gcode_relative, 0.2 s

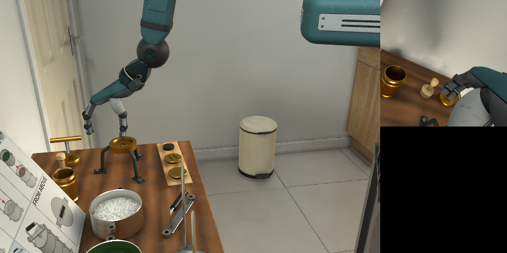R 594 185 984, 3 13 -99, 99 14 5, 73, tips 15 4 124, 24 91 125, 6 93 125. Base. Camera 61 868 1371, 37 -83 -41, -92 -39 -3

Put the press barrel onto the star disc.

G91 G1 X5.7 Y18.7 Z-6.6 A10.4 B-0.4 C-8.3 S70.3
M100 (middle) 0.0 -3.3 0.0
